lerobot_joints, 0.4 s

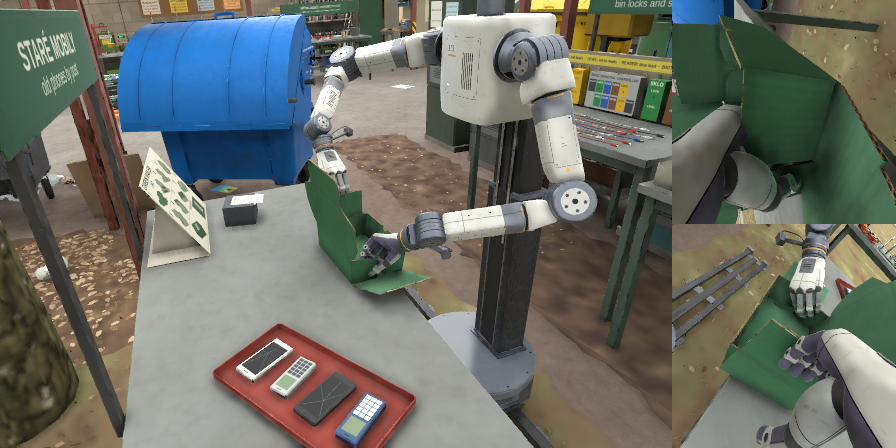R joints 78 50 -111 98 119 -38 -70, 458 -153 946, 0 3 -100, -8 100 3, 64, tips 15 7 125, 21 86 125, 4 87 125, -13 87 122, -27 89 109. L joints -3 30 -24 96 65 -37 -108, 477 151 833, 69 -6 -72, 9 100 1, 0, tips 15 -36 124, 21 -48 125, 5 -48 125, -12 -48 121, -27 -49 110. Torso joints 850. Base. Camera 866 1116 1499, -26 -85 -45, -94 32 -6
{"right_j1.pos": 78.0, "right_j2.pos": 49.6, "right_j3.pos": -111.2, "right_j4.pos": 97.5, "right_j5.pos": 119.2, "right_j6.pos": -38.4, "right_j7.pos": -70.3, "right_grip.pos": 67, "right_thumb_x.pos": 14.7, "right_thumb_y.pos": 7.3, "right_thumb_z.pos": 124.6, "right_index_x.pos": 21.3, "right_index_y.pos": 86.2, "right_index_z.pos": 125.4, "right_middle_x.pos": 4.1, "right_middle_y.pos": 86.5, "right_middle_z.pos": 125.2, "right_ring_x.pos": -12.8, "right_ring_y.pos": 87.4, "right_ring_z.pos": 121.7, "right_little_x.pos": -27.5, "right_little_y.pos": 88.8, "right_little_z.pos": 109.0, "left_j1.pos": -2.7, "left_j2.pos": 29.6, "left_j3.pos": -24.1, "left_j4.pos": 96.3, "left_j5.pos": 65.0, "left_j6.pos": -37.3, "left_j7.pos": -108.2, "left_grip.pos": 0, "left_thumb_x.pos": 15.2, "left_thumb_y.pos": -35.9, "left_thumb_z.pos": 124.3, "left_index_x.pos": 21.4, "left_index_y.pos": -48.2, "left_index_z.pos": 125.0, "left_middle_x.pos": 5.0, "left_middle_y.pos": -48.3, "left_middle_z.pos": 124.6, "left_ring_x.pos": -12.4, "left_ring_y.pos": -47.6, "left_ring_z.pos": 120.7, "left_little_x.pos": -27.2, "left_little_y.pos": -49.3, "left_little_z.pos": 109.6, "t1.pos": 849.8, "forward.pos": 0.0, "left.pos": 0.0, "turn_left.pos": 0.0}

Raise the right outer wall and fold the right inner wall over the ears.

{"right_j1.pos": 77.9, "right_j2.pos": 47.6, "right_j3.pos": -111.3, "right_j4.pos": 97.7, "right_j5.pos": 117.7, "right_j6.pos": -37.0, "right_j7.pos": -67.5, "right_grip.pos": 67, "right_thumb_x.pos": 14.8, "right_thumb_y.pos": 7.5, "right_thumb_z.pos": 124.5, "right_index_x.pos": 21.3, "right_index_y.pos": 86.3, "right_index_z.pos": 125.5, "right_middle_x.pos": 4.1, "right_middle_y.pos": 86.4, "right_middle_z.pos": 125.2, "right_ring_x.pos": -12.7, "right_ring_y.pos": 88.1, "right_ring_z.pos": 121.6, "right_little_x.pos": -27.6, "right_little_y.pos": 88.8, "right_little_z.pos": 109.0, "left_j1.pos": -2.5, "left_j2.pos": 29.5, "left_j3.pos": -24.2, "left_j4.pos": 95.6, "left_j5.pos": 65.7, "left_j6.pos": -37.1, "left_j7.pos": -108.9, "left_grip.pos": 0, "left_thumb_x.pos": 18.9, "left_thumb_y.pos": -61.9, "left_thumb_z.pos": 113.3, "left_index_x.pos": 19.1, "left_index_y.pos": -32.2, "left_index_z.pos": 117.3, "left_middle_x.pos": 4.9, "left_middle_y.pos": -43.3, "left_middle_z.pos": 121.6, "left_ring_x.pos": -11.1, "left_ring_y.pos": -43.6, "left_ring_z.pos": 118.7, "left_little_x.pos": -27.1, "left_little_y.pos": -49.2, "left_little_z.pos": 109.7, "t1.pos": 849.7, "forward.pos": 0.0, "left.pos": 0.0, "turn_left.pos": 0.0}
